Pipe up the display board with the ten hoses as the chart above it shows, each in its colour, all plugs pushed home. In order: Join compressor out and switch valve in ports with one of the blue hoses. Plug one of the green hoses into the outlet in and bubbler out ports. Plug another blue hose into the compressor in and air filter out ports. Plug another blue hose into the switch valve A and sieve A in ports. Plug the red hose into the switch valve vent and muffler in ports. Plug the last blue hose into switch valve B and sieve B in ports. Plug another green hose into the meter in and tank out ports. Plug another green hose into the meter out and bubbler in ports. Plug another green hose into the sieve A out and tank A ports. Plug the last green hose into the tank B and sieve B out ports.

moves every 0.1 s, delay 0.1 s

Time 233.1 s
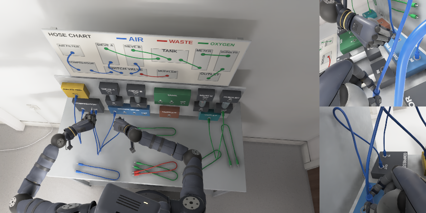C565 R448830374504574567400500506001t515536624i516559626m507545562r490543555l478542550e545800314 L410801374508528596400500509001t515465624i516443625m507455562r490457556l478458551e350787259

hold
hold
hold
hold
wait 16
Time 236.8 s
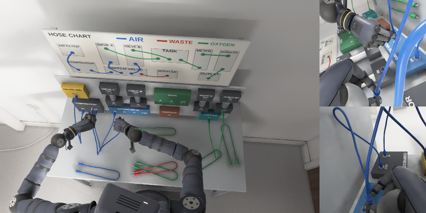C565 R448830374504574567400500506002t515535624i516559626m507545562r490543555l478542550e545800314 L410801374508528596400500509001t515465624i516443625m507455562r490457556l478458551e350787259

R500504503501500500500
R500509507501499500500
R499515511502498500500
R499517514503498500500
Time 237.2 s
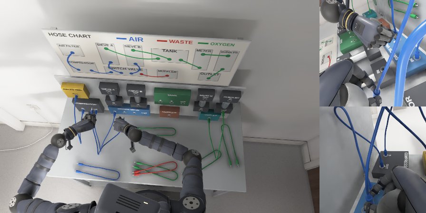C565 R448833376504573568400500505002t515535624i516559626m507545562r490543555l478542550e544800314 L410801374508528596400500509001t515465624i516443625m507455562r490457556l478458551e350787259

R499516514502498500500
R499511514502498500500
R500506511
R501503508
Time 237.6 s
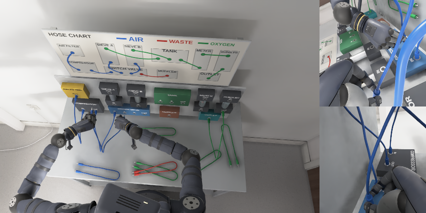C565 R448839381502571571400501503002t515535624i516559626m507545562r490543555l478542550e542800314 L410801375508528596400500509001t515465624i516443625m507455562r490457556l478458551e350787259

R501501506
R501500504
hold
hold
